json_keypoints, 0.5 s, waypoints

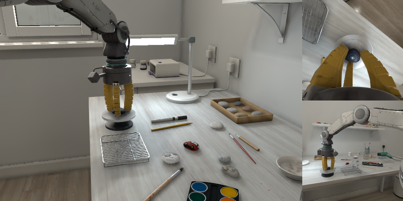R 633 17 49, 0 0 -100, -5 100 0, 38. Camera 25 -480 338, 81 50 -31, 52 -85 0
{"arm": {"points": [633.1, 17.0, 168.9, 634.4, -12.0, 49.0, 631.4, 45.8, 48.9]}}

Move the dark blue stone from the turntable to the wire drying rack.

{"arm": {"points": [632.4, 16.8, 173.2, 633.6, -8.4, 53.3, 631.0, 41.5, 53.2]}}
